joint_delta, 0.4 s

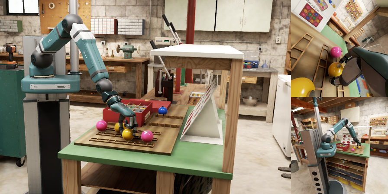R joints -38 51 96 -13 -4, 568 412 888, 15 6 -99, 74 65 15, 34, tips 15 12 124, 15 77 126, 7 45 67. Torso joints 689. Base. Camera 1797 217 1308, -96 21 -20, 21 98 3

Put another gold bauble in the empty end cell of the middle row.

R507495492532606485t501505500i501495500m500500500 B500500500
